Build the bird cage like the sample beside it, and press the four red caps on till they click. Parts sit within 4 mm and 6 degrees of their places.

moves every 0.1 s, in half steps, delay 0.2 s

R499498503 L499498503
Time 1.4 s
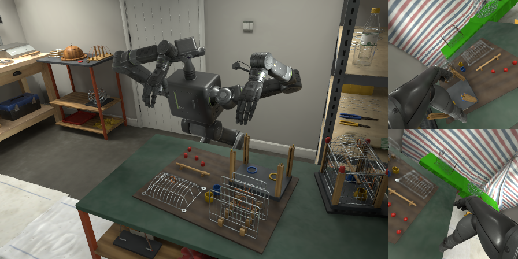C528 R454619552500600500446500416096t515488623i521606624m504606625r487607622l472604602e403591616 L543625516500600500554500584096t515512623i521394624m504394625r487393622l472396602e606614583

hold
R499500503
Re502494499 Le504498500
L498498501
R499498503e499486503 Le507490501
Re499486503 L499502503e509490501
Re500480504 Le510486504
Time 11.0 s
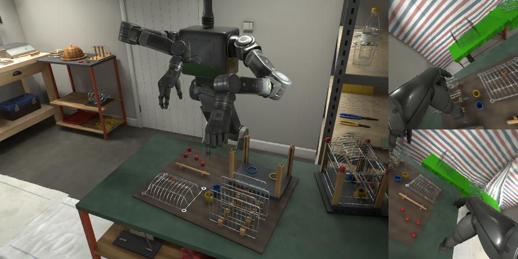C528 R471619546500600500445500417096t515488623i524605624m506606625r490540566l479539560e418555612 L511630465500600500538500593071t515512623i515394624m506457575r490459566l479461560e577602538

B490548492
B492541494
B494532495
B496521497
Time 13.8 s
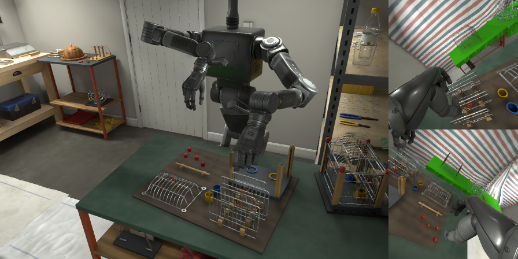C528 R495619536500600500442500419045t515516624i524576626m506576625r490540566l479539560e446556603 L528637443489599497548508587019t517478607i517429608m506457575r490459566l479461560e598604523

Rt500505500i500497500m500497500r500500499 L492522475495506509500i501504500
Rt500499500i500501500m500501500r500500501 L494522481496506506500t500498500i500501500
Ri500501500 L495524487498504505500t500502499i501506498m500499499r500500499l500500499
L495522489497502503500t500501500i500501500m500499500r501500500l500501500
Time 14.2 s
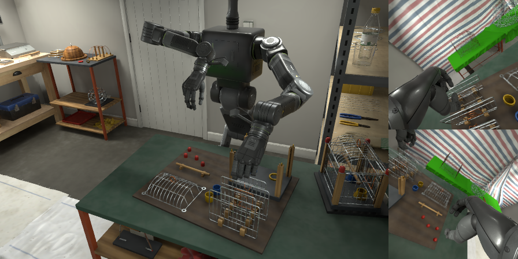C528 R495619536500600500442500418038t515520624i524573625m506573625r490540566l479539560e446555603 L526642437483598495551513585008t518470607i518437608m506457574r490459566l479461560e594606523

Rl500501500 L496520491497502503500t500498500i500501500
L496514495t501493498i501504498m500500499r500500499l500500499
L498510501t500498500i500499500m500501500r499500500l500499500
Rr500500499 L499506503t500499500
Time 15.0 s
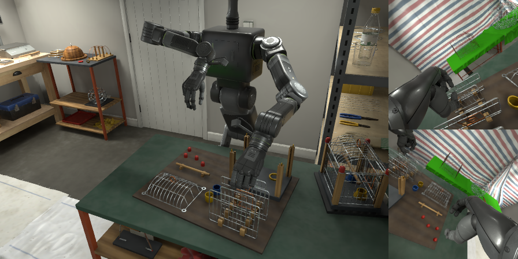C528 R495619536500600500442500418041t515519624i524575625m506575625r490540566l479539560e446555603 L525648434480598494552516584004t518467606i518439607m506457574r490460566l478461560e589608523

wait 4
R500496506
hold
hold
hold
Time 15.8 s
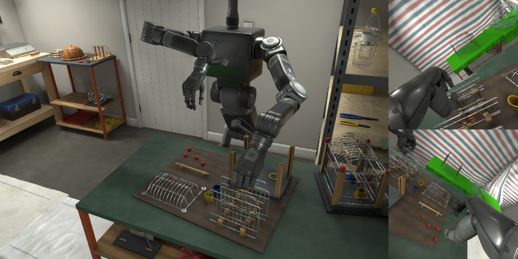C528 R495619536500600500442500418041t515519624i524575625m506575625r490540566l479539560e446555603 L525649434480598494552516584004t518467606i518439608m506457574r490460566l478461560e589608523

L502508504
L503520503501502502500
L503528503
L501524502
L499516503
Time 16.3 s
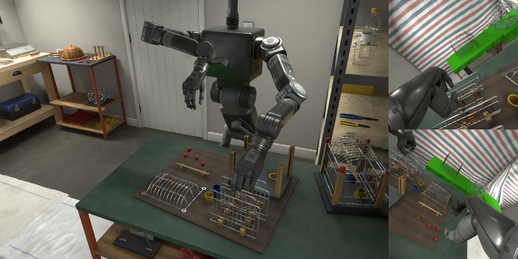C528 R495619536500600500442500418041t515519624i524575625m506575625r490540566l479539560e446555603 L525651434480598494553516584004t518467606i518439608m506457574r490460566l478461560e589609524

L499510503
hold
L500498504
hold
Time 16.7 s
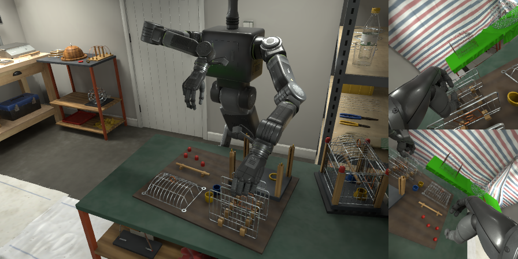C528 R495619536500600500442500418041t515519624i524575625m506575625r490540566l479539560e446555603 L526655434479598495553516583004t518467606i518439608m506457574r490460566l478461560e588610524

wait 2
Lt500495500i500505500
hold
Li500505500
Li501505500
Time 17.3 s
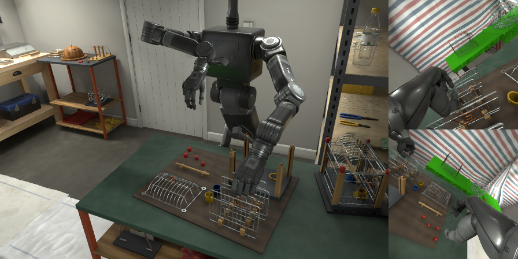C528 R495619536500600500442500418041t515519624i524575625m506575625r490540566l479539560e446555603 L526655434479598495553516583001t518465606i518441608m506457574r490460566l478461560e588610524

Li501505500
Lt500499500i501505500
Lt500498500i500503500
Lt500500499i500501499
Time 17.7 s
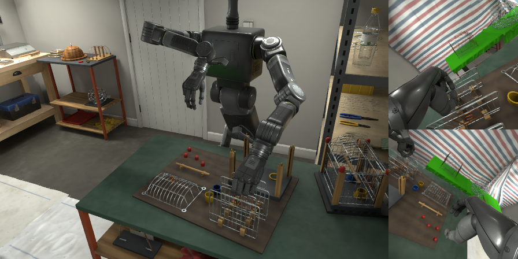C528 R495619536500600500442500418041t515519624i524575625m506575625r490540566l479539560e446555603 L526655434479598495553516583000t518462606i519447608m506457574r490460566l478461560e588610524

Lt500497498i500503498m500500497r500500498l501500498
Lr500500497
L500490504t501496498m500500497l501500497
L500478504m500500497r500500497
L499454503i501503498m500500497r500500497l500500497
L499426503i501504498m500500497r500500497
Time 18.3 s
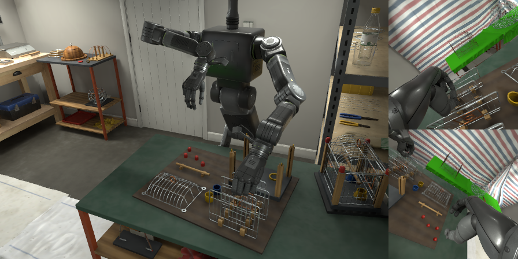C528 R495619536500600500442500418041t515519624i524575625m506575625r490540566l479539560e446555603 L526655434479598495553516583000t517462606i519448608m507456572r490460564l479461558e588610524

L499400503t501496498m500500497r500500497l500499498
L500384506t500496498m500500497r500500497l501499498
L506376508500504500500e512448486
L512374512500510500500m500500497r500499498l500499498e514442486
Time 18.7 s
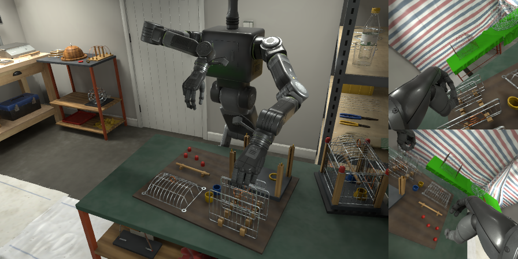C528 R495619536500600500442500418041t515519624i524575625m506575625r490540566l479539560e446555603 L526643434480598495553516583000t518461606i520449608m507456568r490460560l479461555e590606523

L518386518500518500500
R499498503 L527402528500526500500
L536428535500534500500m500499498r500499499l500499499
L542452539500540500500
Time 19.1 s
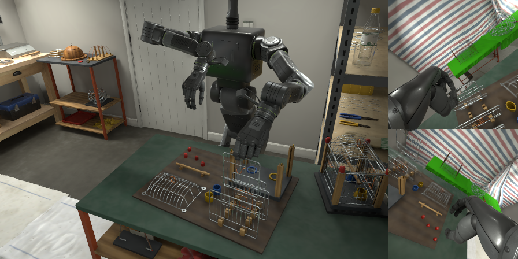C528 R495619536500600500442500418041t515519624i524575625m506575625r490540566l479539560e446555603 L527623435479598495556516581000t518461606i520449608m507456565r490459558l479459553e593596520

L546474542501544502500
L544486542503544501500r499499499l500500499
L546490542502544499500
L543492541502542499500
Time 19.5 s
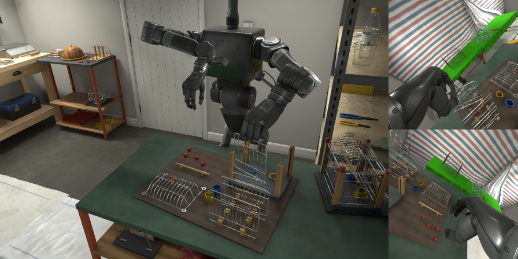C528 R495619536500600500442500418041t515519624i524575625m506575625r490540566l479539560e446555603 L535610442479598501576516563000t518461606i520449608m507455563r490458557l478458551e599593520

L544492542500542500500
L544492542501544502500
L544494542501544502500
L544492542502542499500
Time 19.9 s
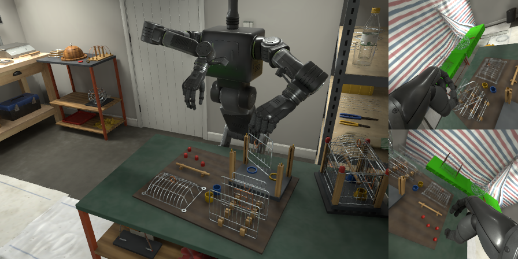C528 R495619536500600500442500418041t515519624i524575625m506575625r490540566l479539560e446555604 L543609449479598507589516543000t518461606i520449608m507455562r490458556l478458551e602592521

L544492542502542499500
L544492542502542499500
L544492542500544500500
L544492542500544500500
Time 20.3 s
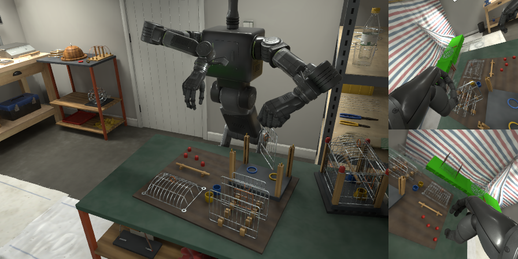C528 R495619536500600500442500418041t515519624i524575625m506575625r490540566l479539560e446555604 L552608456482598512597516515000t518461606i520449608m507455562r490458556l478458551e604590521

L544492544502544499500
L544494544502544499500e500476500
L538494540502540499500e510468504
L534494536500534500500e524460505
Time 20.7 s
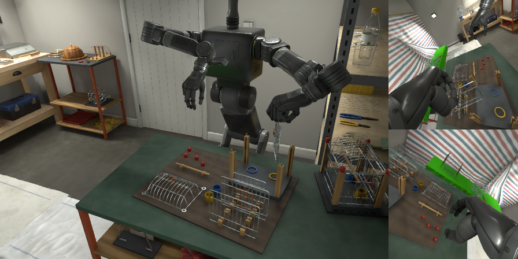C528 R495619536500600500442500418041t515519624i524575625m506575625r490540566l479539560e446555604 L561607464486597517598517487000t518461606i520449608m507455562r490458556l478458551e603587520

L528496532500530500500e524458505
Re504498498 L528504532500528500500e519462505
Re504498498 L527516528502524499500e515474505
L520524522502518499500e508488503
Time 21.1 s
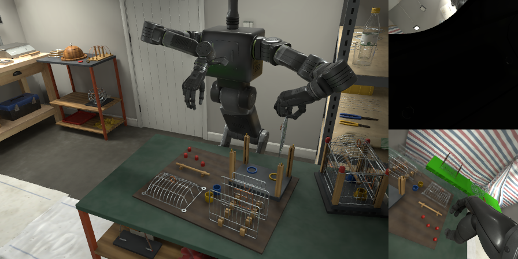C528 R495619536500600500442500418041t515519624i524575625m506575625r490540566l479539560e446555604 L569607471491597521590517460000t518461606i520449608m507455562r490458556l478458551e607580521

L512528514502512499500e503502503
L504522509e499506503
hold
hold
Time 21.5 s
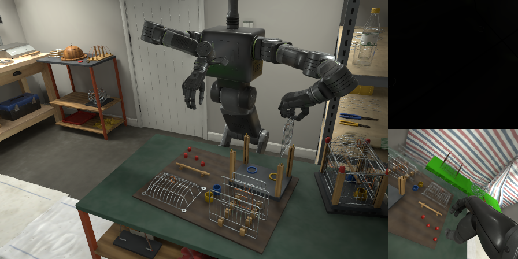C528 R495619536500600500442500418041t515519624i524575625m506575625r490540566l479539560e446555604 L573611475494597522584517449000t518461606i520449608m507455562r490458556l478458551e610577522

hold
hold
L502504504
L503510501499498498500
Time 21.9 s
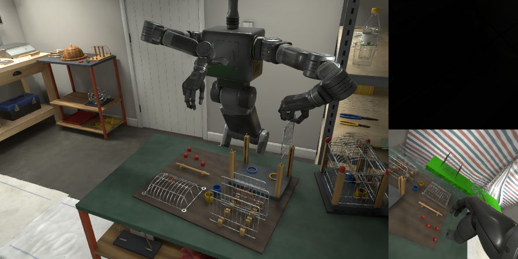C528 R495619536500600500442500418041t515519624i524575625m506575625r490540566l479539560e446555604 L574613475494597523584517448000t518461606i520449608m507455562r490458556l478458551e611578522

L503514501
L503512503498498496500
L502508504499498498500
hold
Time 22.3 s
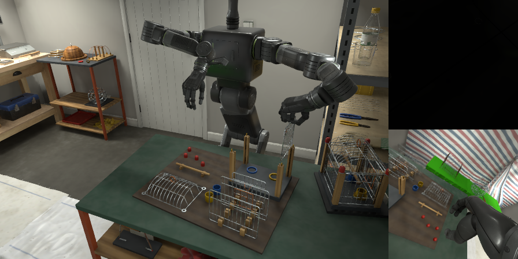C528 R495619536500600500442500418041t515519624i524575625m506575625r490540566l479539560e446555604 L574615475495597523584516449000t518461606i520449608m507455562r490458556l478458551e611578522

L500498504
hold
hold
hold
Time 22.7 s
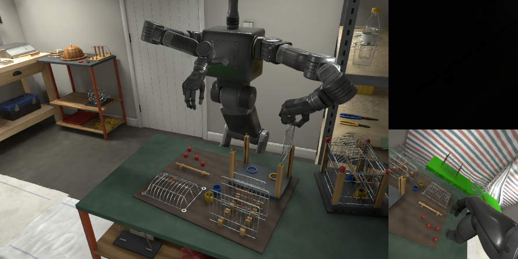C528 R495619536500600500442500418041t515519624i524575625m506575625r490540566l479539560e446555604 L575616475495597523585516450000t518461606i520449608m507455562r490458556l478458551e611579522

hold
L500498504499498498500
L500502504
L500506504
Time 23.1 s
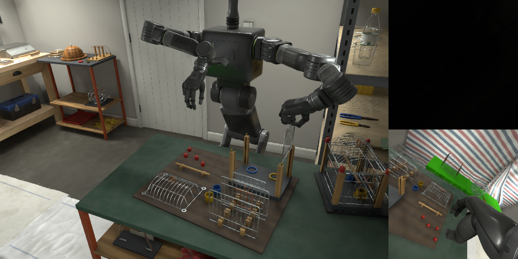C528 R495619536500600500442500418041t515519624i524575625m506575625r490540566l479539560e446555604 L575616475495597522585516450000t518461606i520449608m507455562r490458556l478458551e611579522

L499508503
L499508503
L497506503
hold
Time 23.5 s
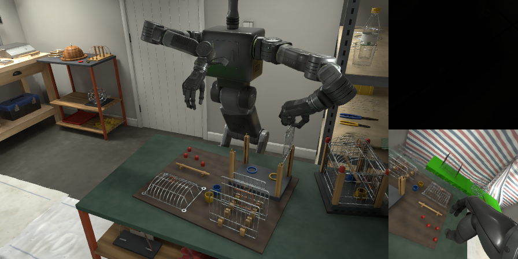C528 R495619536500600500442500418041t515519624i524575625m506575625r490540566l479539560e446555604 L575617475496597522586515450000t518461606i520449608m507455562r490458556l478458551e612580523

L500498504
hold
hold
L500498504
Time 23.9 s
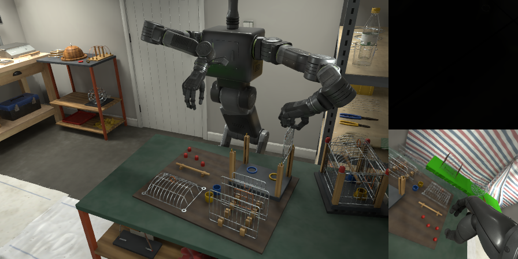C528 R495619536500600500442500418041t515519624i524575625m506575625r490540566l479539560e446555604 L574619474496597522585515450000t518461606i520449608m507455562r490458556l478458551e612580522

hold
L499498507t501496499i501505497
hold
hold
hold
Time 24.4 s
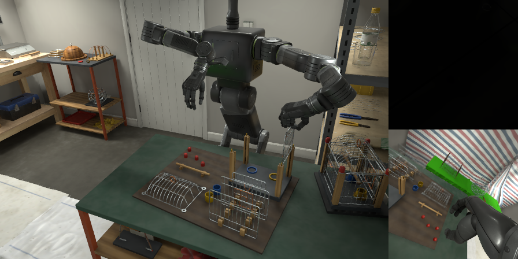C528 R495619536500600500442500418041t515519624i524575625m506575625r490540566l479539560e446555604 L575619475496597522586515450000t518461606i520449608m507455562r490458556l478458551e612580523

L500510504
L500524504
L500546504
L499560503
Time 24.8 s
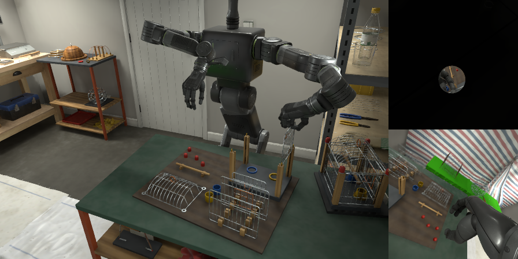C528 R495619536500600500442500418041t515519624i524575625m506575625r490540566l479539560e446555604 L575620475496597522586515450000t518461606i520449608m507455562r490458556l478458551e612581523

L499578503
L500588504
L500586504
L500576504
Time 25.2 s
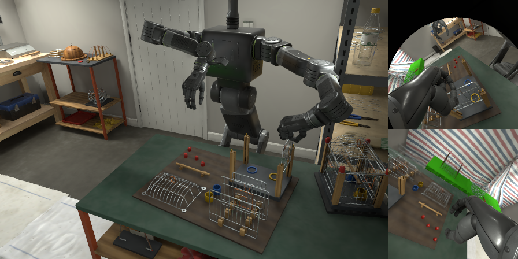C528 R495619536500600500442500418041t515519624i524575625m506575625r490540566l479539560e446555604 L574633475496597522585515450000t518461606i520449608m507455562r490458556l478458551e612586523

L500556504
L500540504
L500520504
L500508504
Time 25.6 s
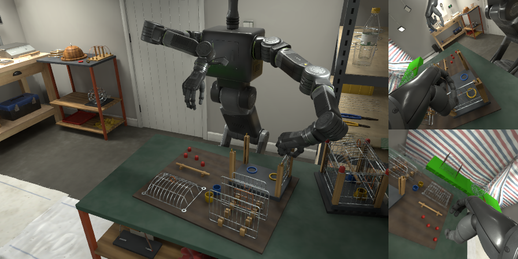C528 R495619536500600500442500418041t515519624i524575625m506575625r490540566l479539560e446555604 L574647475496597523585515450000t518461607i520449608m507455562r490458556l478458551e609592523

L500500504
hold
hold
Lt501498499i500502498
Lt501500500i500501500
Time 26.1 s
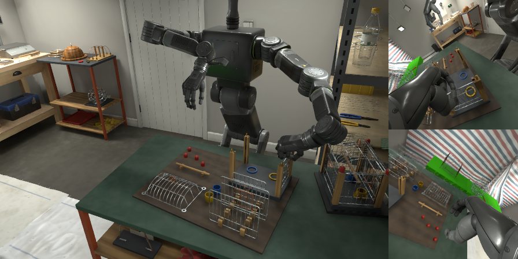C528 R495619536500600500442500418041t515519624i524575625m506575625r490540566l479539560e446555604 L575650475496597522586515450000t518461607i520449608m507455562r490458556l478458551e607594522

Lt500501500i500499500
Lt500502500i500498500
Lt500503500i500497500
Lt500505500i500493500m500501502r500501502l500501501
Lt500506501i499492500m500501506r500500504l500501504
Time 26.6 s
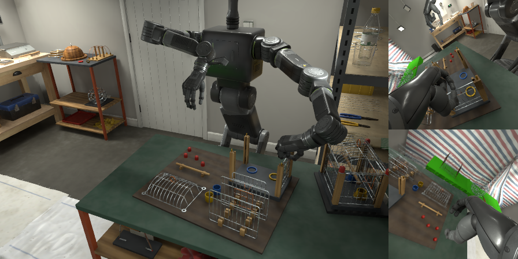C528 R495619536500600500442500418041t515519624i524575625m506575625r490540566l479539560e446555604 L575650475496597522585515450000t518463607i520447608m507455562r490458556l478458551e607594522

Lt499503500i498494500m500500507r500501503l500501503
Lm500500506r500501506l501501505
Lm500500506
Lr500501505l500500503
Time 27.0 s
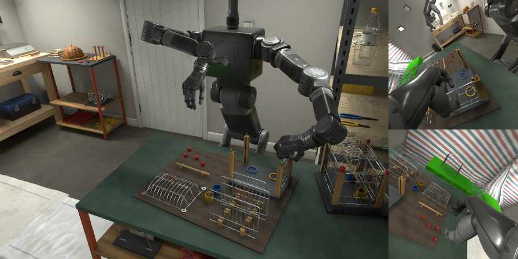C528 R495619536500600500442500418041t515519624i524575625m506575625r490540566l479539560e446555604 L575650475496597522585515450005t518468607i519439608m507456569r490458560l478459554e607594522

Lr500500502l500500502
L500490504r500500502
L500478504
L500456504m500500501l501500501e510476498
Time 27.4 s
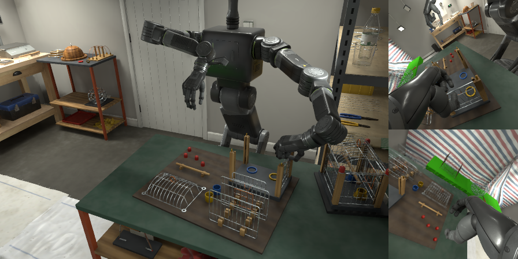C528 R495619536500600500442500418041t515519624i524575625m506575625r490540566l479539560e446555604 L575650475496597522585515450005t517467606i518439608m507456573r490460565l478460558e607594523

L498430505
L495406504
L489392505497498499500l500501501
L474388506495494498500
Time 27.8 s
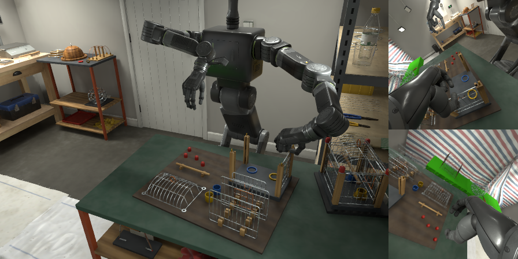C528 R495619536500600500442500418041t515519624i524575625m506575625r490540566l479539560e446555604 L575641475496597522585515450005t517467606i518439608m507456574r490459566l479460559e610590523

L456392508490488498500
L434406508488482496500e520464507
L413426510483476496500e518470506
L397446513480472493500e510476504
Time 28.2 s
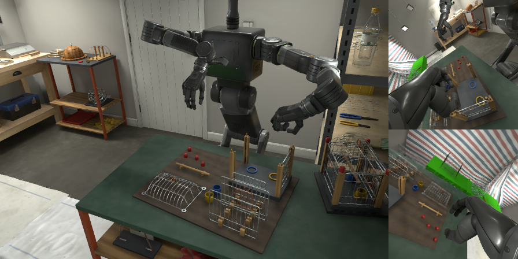C528 R495619536500600500442500418041t515519624i524575625m506575625r490540566l479539560e446555604 L570623475496598519587512453005t517467606i518439608m507456574r490459566l478461560e615583524

L386462513477468492500e503480503
L382474513475468493500
L379482511475468493500
L377486512475468493500
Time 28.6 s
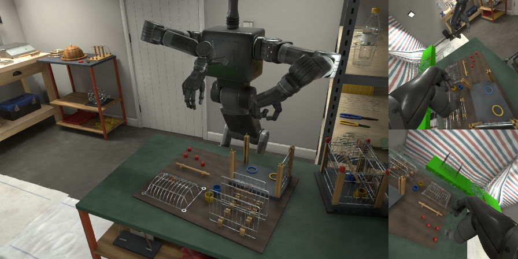C528 R495619536500600500442500419041t515519624i524575625m506575625r490540566l479539560e446555604 L549611476499600504596502471005t517467606i518439608m507456574r490459566l478461560e617577524

L377488512475466493500
L377486512474466494500
L377486512474466494500e430470484
L377486512475468493500
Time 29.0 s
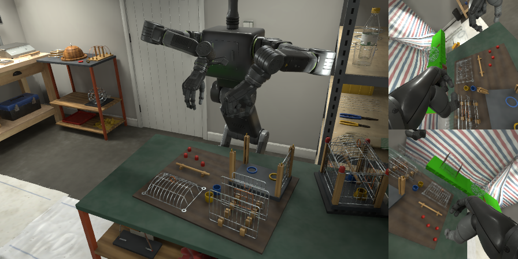C528 R495619536500600500442500418041t515519624i524575625m506575625r490540566l479539560e446555604 L529609477504599490599495490005t517467606i518439608m507456574r490459566l478461560e611574522

L377488512475468493500
L376488510475468491500
L376488510473466492500
L380492509475466491500e366468512
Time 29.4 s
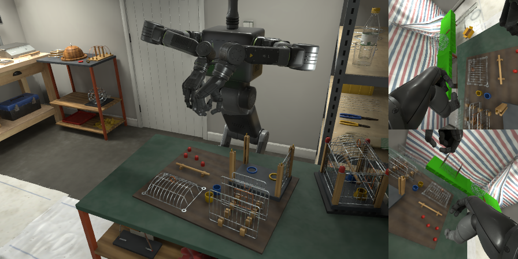C528 R495619536500600500442500418041t515519624i524575625m506575625r490540566l479539560e446555604 L503606479514596474598490515005t517467606i518439608m507456574r490459566l478461560e595568519

L385502509475468493500
L402514509478472494500
L423532508482478494500
L454538504490486496500
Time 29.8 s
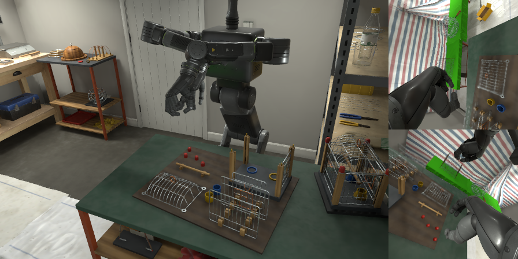C528 R495619536500600500442500419041t515519624i524575625m506575625r490540566l479539560e446555603 L483605480525590464593489535005t517467606i518439608m507456574r490459566l478461560e570563522

L477536503495494498500
L494522502
hold
L503502503
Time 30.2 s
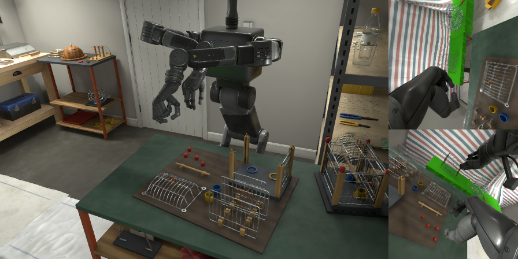C528 R494619536500600500442500419041t515519624i524575625m506575625r490540566l479539560e446555603 L471611481531586460588489546005t517467606i518439608m507456574r490459566l478461560e556565525

hold
hold
hold
hold
hold
